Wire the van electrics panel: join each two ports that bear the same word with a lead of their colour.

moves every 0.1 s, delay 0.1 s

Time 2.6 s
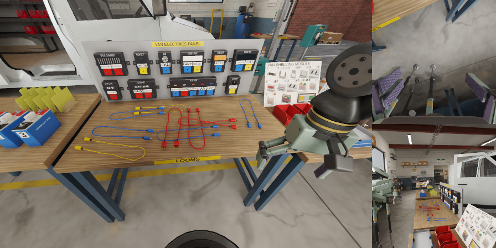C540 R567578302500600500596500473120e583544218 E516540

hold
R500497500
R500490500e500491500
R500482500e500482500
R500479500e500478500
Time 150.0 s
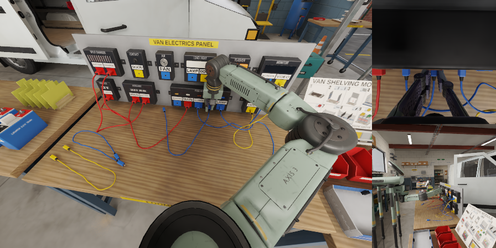C546 R534615395503597525599500487013e578564303 E508546

hold
hold
R499498499500500500512
R499489495e500491497
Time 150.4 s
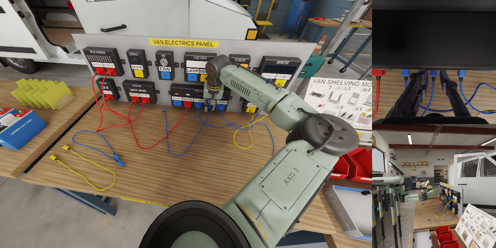C546 R534615395503597526599500487024e578564302 E508546

R498478488500499500500e502486492
R495474476500493500500e508487483
R490477466500485500500e512492477
R480483464500476500500e511498480
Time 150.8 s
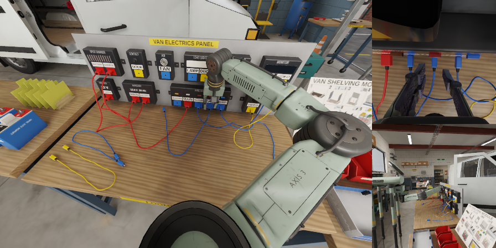C546 R533607389502597526600500491036e580560298 E508546

R469491468499469500500e507505490
R463496474499465500500e503509499
R461499478499463500500e500511505
R462500481499462500500e497513511
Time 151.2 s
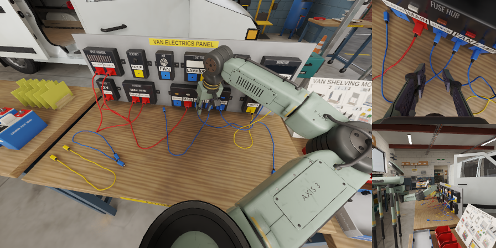C546 R521602376492596525594499533036e583561293 E508546

R464500484499463500500e495512514
R465500485499463501500e493512516
R466501485500462501500e491513518
R467500486500461500500e489512520
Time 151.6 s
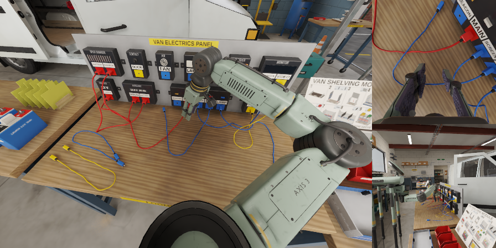C546 R505602368480597516562500579036e581566298 E508546

R467500486500461500500e485509523
R467500487499462500500e482508525
R469500488500463500500e480506525
R469500487500462500500e479507525
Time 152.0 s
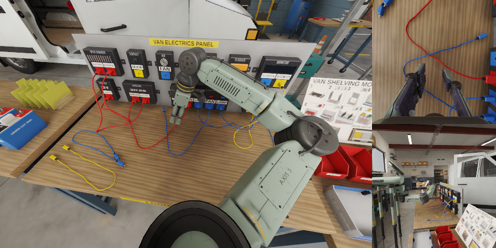C546 R491601362474597502508500600036e575570308 E508546

R469500487500463500500e475505526
R467501487500462500500e471503527
R468500487500462500500e472493523
R467500486500462501500e470485521
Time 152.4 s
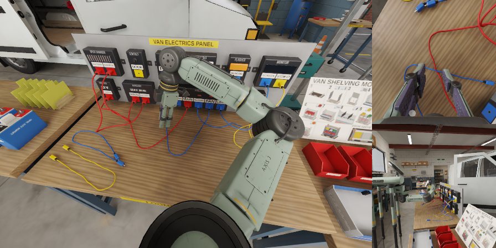C546 R479602357477597490459500591036e564572320 E508546

R467500487500463500500e469482519
R466500486500462500500e464483520
R466500486500463500500e463480517
R466500485500464501500e460483516
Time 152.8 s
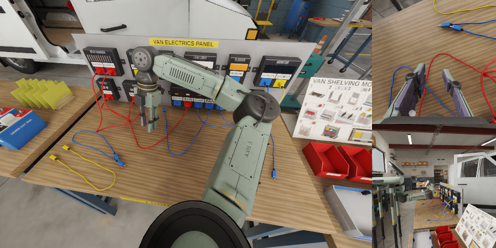C546 R462602350488597477412500547036e549565329 E508546

R463500484500463501500e458482514
R462500483500463500500e454484513
R461501483500464500500e452492512
R460504482500465501500e451499511
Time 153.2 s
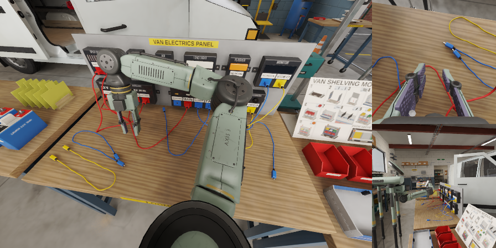C546 R446602343502597474400501493036e531557335 E508546

R459508481500466501500e451492506
R465516484500471500500e459495503
R473524487500476500500e467508504
R486527494500484501500e483514504
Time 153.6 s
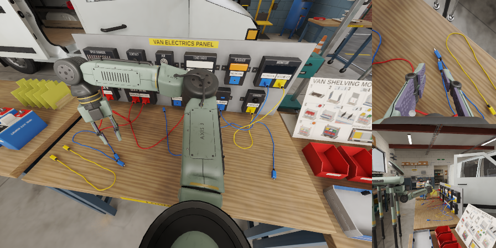C546 R429606335515596478416500446036e510555338 E508546

R495523498500492501500e495513503
R500513500501497501500e500508502
Re502501500
hold
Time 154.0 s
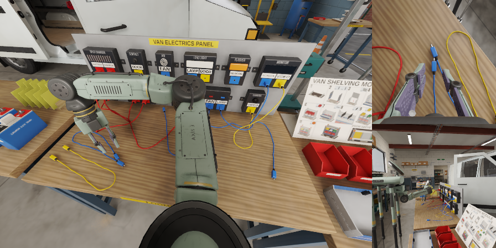C546 R425615333518597481426500433036e505560339 E508546

hold
R500507500500500500483
R500516500
R500521500499501500500
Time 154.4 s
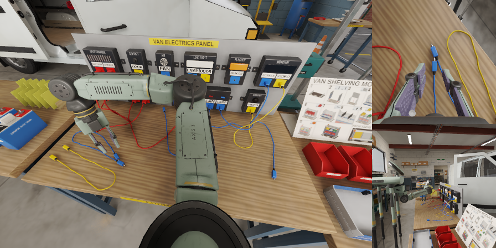C546 R425616334517597481426500433035e505560339 E508546

R500520500
R500518501e501505501
R500514500e499504501
R500508500e499505501
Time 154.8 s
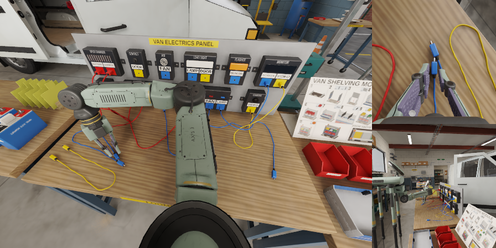C546 R425625334517596480425500433019e505565340 E508546

R500505500e501502500
R500503500e500501500
R500501500
hold
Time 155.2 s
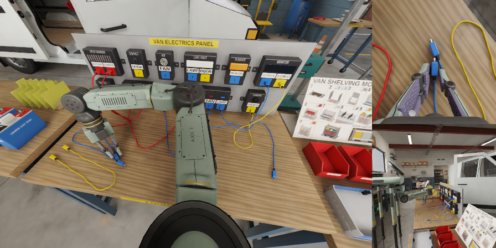C546 R425627334517596480425500433019e505566341 E508546

hold
R500500500500500500481
hold
hold
hold
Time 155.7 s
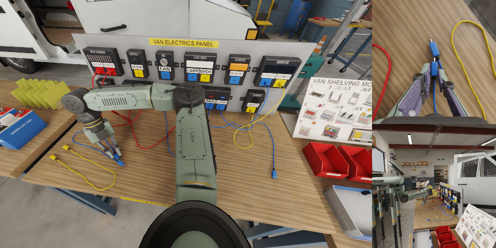C546 R425628334517597480425500433014e505566341 E508546

hold
hold
hold
hold
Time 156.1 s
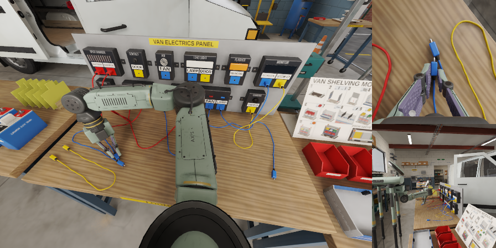C546 R425628334517597480425500433013e505566341 E508546

hold
hold
R500487500500502500500
R501473501500506500500
R503464503501515500500e508479496
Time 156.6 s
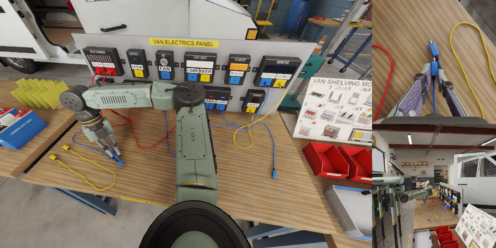C546 R425624334517597480424500435013e505566340 E508546

R505458505500524500500e512476495
R506456508499531500500e518475493
R508458510499535500500e521476492
R510460510500537500500e524476490
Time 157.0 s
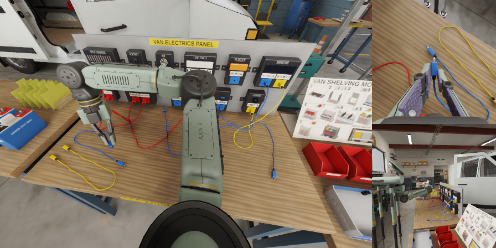C546 R427608336509597476407500463013e511556338 E508546

R511462510500537499500e524476488
R512465512500539500500e524482489
R513470514500538500500e525493492
R518475517499539500500e528497492
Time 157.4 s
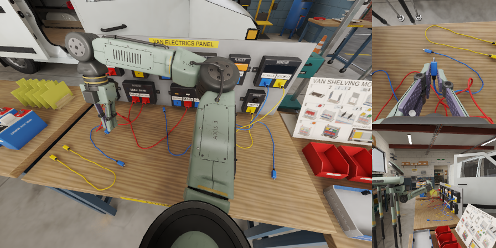C546 R433589342493597476404500527013e522546334 E508546

R522481518499539500500e530501492
R525488520500540500500e532503491
R526495521500540499500e532507491
R526502520500540499500e532502487
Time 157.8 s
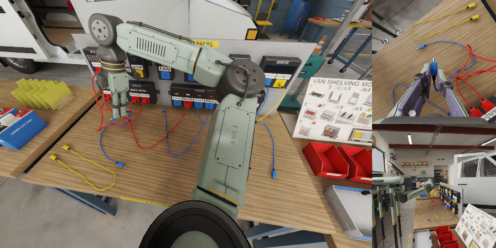C546 R442582350480597483435500576013e535546330 E508546

R526507519500540500500e530504487
R525510519500539500500e528507488
R525511519500540500500e526501485
R525512518500540499500e522504488
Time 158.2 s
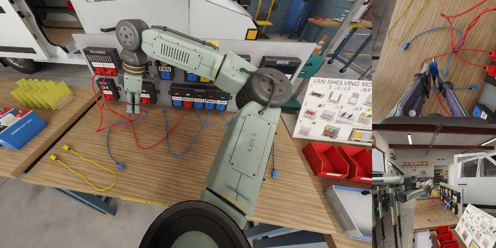C546 R454586358474596497490500600013e548549324 E508546

R525511518500539499500e518505490
R524512519500539500500e516497487
R525512520500539500500e513499489
R525511520500539500500e511504493
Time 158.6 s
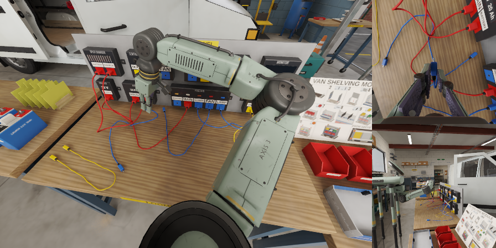C546 R465591367477597513548500588013e557549319 E508546

R527513521500540500500e508499493
R527514522500538500500e505498495
R529514524500539499500e504507500
R529517526500538500500e500507503
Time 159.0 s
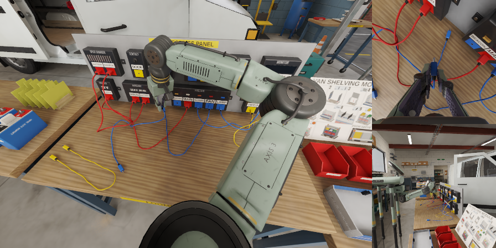C546 R477596376488597523589500546013e561549316 E508546

R527521528500537500500e497501503
R520525526500532499500
R513529524501526499500
R507529519501515500500
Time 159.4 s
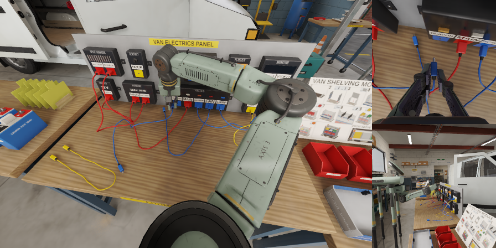C546 R486605386500597525600500501013e559552318 E508546

R503523513
R501513506
R499504502500500500500
hold
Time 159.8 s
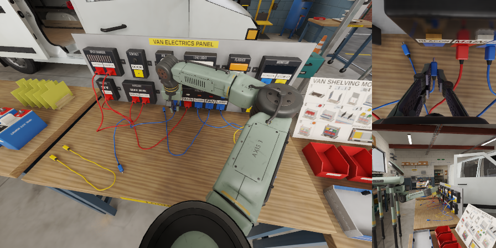C546 R488615393503597526599500487013e558556321 E508546

hold
hold
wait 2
R501499506e497497501
R502499512500501500500
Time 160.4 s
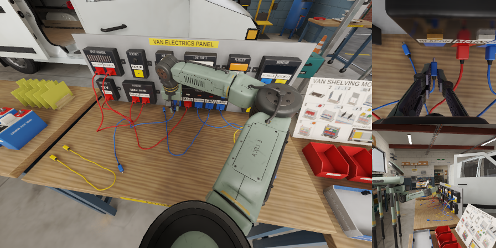C546 R488615393503597525599500487013e557556321 E508546

R502500513
R502501511501501500500
R501500509
R501499507
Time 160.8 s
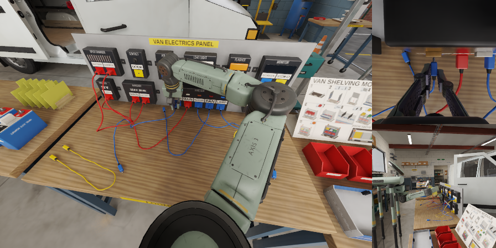C546 R489614398504597526599500486013e555556323 E508546

R501500506
R501500506501500500500
R501500507
R502500509502500500500
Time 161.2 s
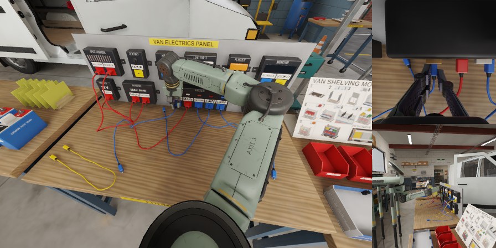C546 R489614400504597526599500485013e554557324 E508546

R502500511
R502500512503500499500
hold
hold
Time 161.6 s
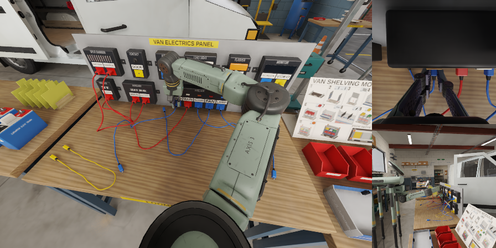C546 R489614402504597525599499485013e553558325 E508546

R501500504502500501500
R501500501501500501511
R500500500
hold
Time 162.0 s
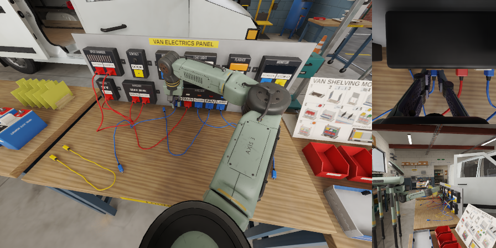C546 R489614402504597525599500485016e553558324 E508546

hold
R500498499500500500512
R499488495e500490497
R498478488500499500500e503484493
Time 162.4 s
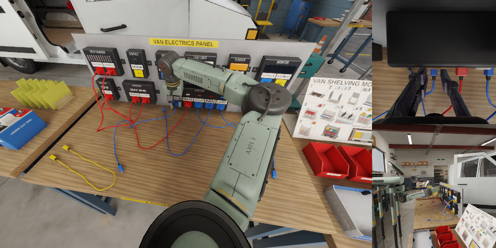C546 R489613401504597526599500485031e554558324 E508546

R496474476500492500500e510485488
R495478467500483500500e517491484
R490485464500473500500e519498484
R485490463500466500500e517503487
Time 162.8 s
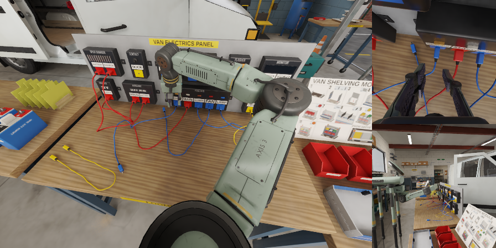C546 R487603390499596527600500504036e558552319 E508546

R482495467499463500500
R481498470499462500500
R482500473499461500500e506515500
R482500475499461500500e503514502
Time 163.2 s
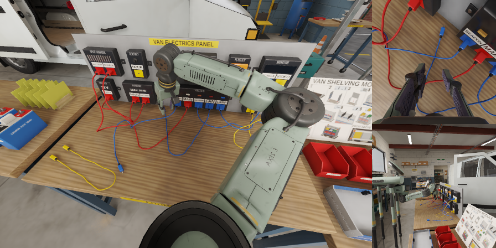C546 R479601376485596522583500556036e564556315 E508546

R482500476500461500500e500515505
R482501477500461500500e496515508
R482500478500461500500e493515510
R483500478499461500500e490515512
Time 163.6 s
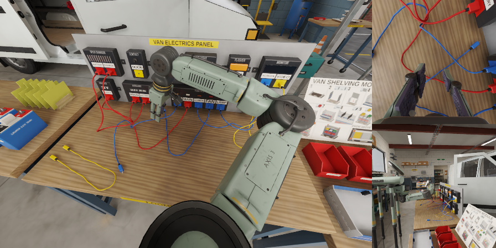C546 R472601365476596510537500593036e565562317 E508546

R483500479499461500500e488514513
R483501480500462500500e485512514
R482501479500461500500e482509515
R482500479500461500500e480506515
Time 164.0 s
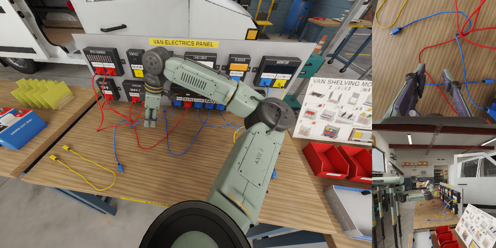C546 R464601356474597495479500598036e560568322 E508546

R482500479500461500500e477507516
R482500479500461500500e475506516
R482500479500462500500e475498514
R481500477500461500500e474488512
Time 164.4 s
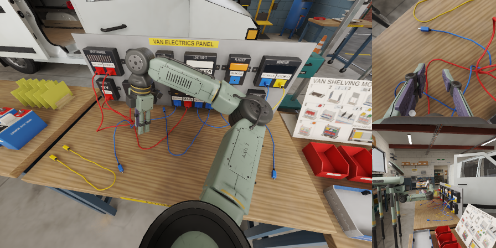C546 R456601347482597481428500569036e550570329 E508546

R480500477500461500500e474478509
R480500476500461500500e472482509
R479500475500463500500e470482508
R478502474500462500500e467484508
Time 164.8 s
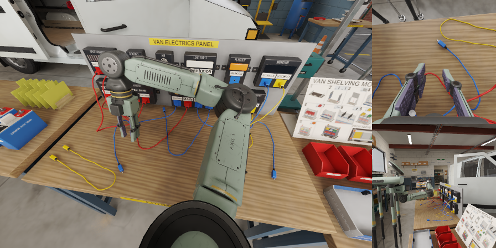C546 R447601336496597475401500517037e538564334 E508546

R477505472500462500500e466482506
R477510472500463500500e465489506
R481517476500468501500e468503507
R485524482500473501500e474512507
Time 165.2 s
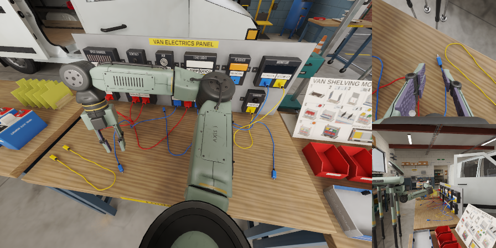C546 R439604326509597476405501467036e523557337 E508546

R492525490500481500500
R497522496499490500500
R500513499500496501500
R500504500500499501500
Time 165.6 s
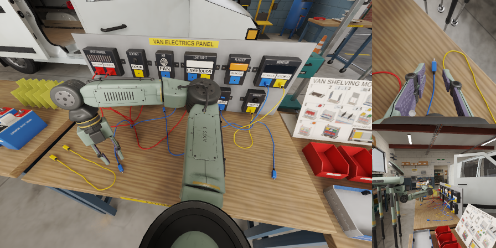C546 R434614320516596479420500440036e515562339 E508546

hold
hold
R500508501500501500491
R500516501
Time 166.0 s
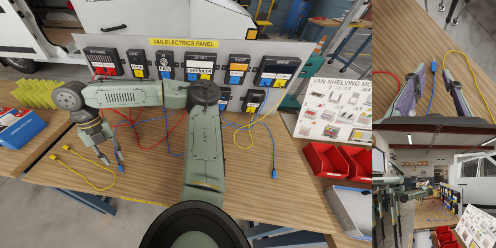C546 R434615320515597479420500440036e515563340 E508546

R500521500e500507501
R500521500
R500517500
R500514500
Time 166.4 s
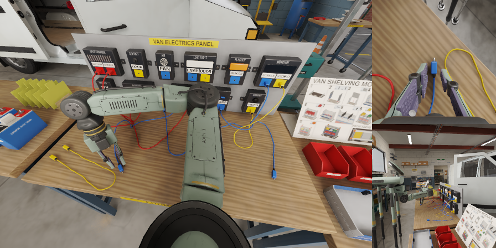C546 R434624320515597479420500441027e515567340 E508546

R500510500
R500506500
R500503500
hold
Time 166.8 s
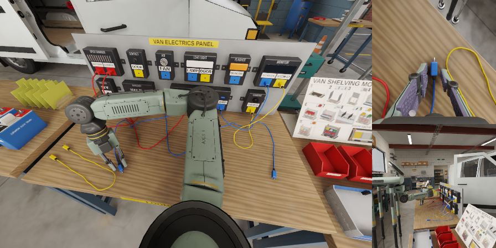C546 R434628320515597479420500441027e515570340 E508546

hold
R500500500500500500473
hold
hold
hold
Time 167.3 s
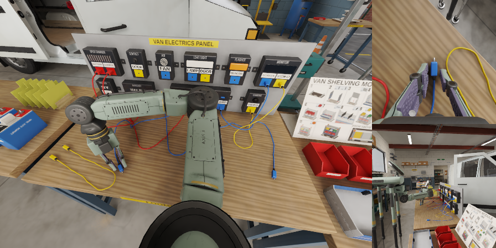C546 R434628320515597479420500441022e515570340 E508546

hold
hold
hold
hold
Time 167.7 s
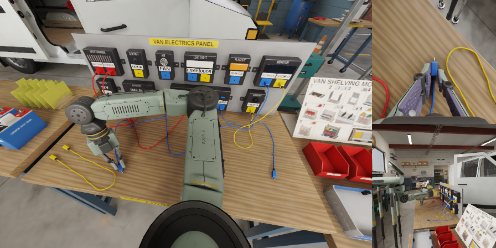C546 R434628320515597479420500441014e515570340 E508546

hold
hold
R501487500500502500500
R501473501500505500500e502482497
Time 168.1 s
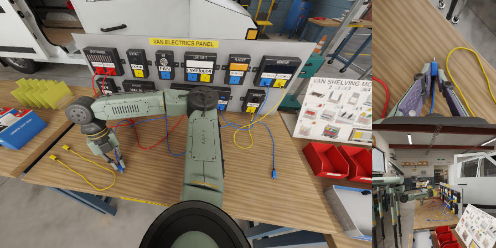C546 R434628320515597479420500441013e515570340 E508546

R503462502500511500500
R506455503500519499500
R515452507500526500500e526474490
R525457510500530500500e537474486
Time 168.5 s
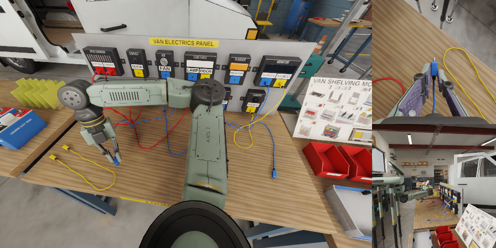C546 R436612321511597477410500455013e519561339 E508546

R534466513499532500500e546480482
R539475516499533500500e550486478
R542483517499534499500e552490474
R543487517500536499500e551491470
